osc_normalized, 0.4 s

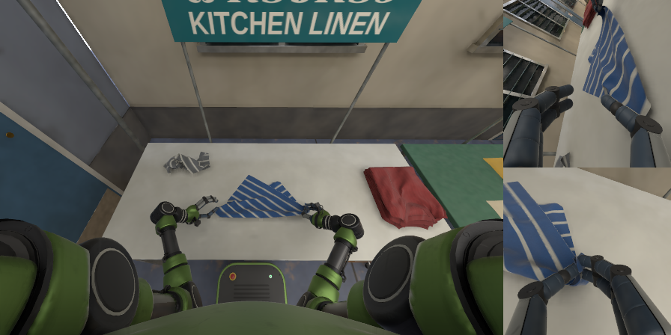R 433 -298 852, 75 11 -66, 33 -91 23, 0, tips 0 -17 142, 12 -5 144, -12 -4 143. L 433 185 880, 52 -82 -24, -43 0 -90, 40, tips 0 29 145, 12 -28 146, -12 -28 146. Base. Head 0 55. Camera 104 0 1678, 57 0 -82, 0 -100 0

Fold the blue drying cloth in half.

[0.018, 0.001, 0.002, 0.000, 0.000, 0.000, 1.00, 0.000, 0.000, 0.000, 0.000, 0.000, 0.000, 0.000, 0.000, 0.000, 0.148, -0.077, 0.035, 0.017, 0.181, 0.181, 0.37, 0.000, 0.000, 0.000, 0.000, 0.000, 0.000, 0.000, 0.000, 0.000, 0.000, 0.000, 0.000, 0.000, 0.000]
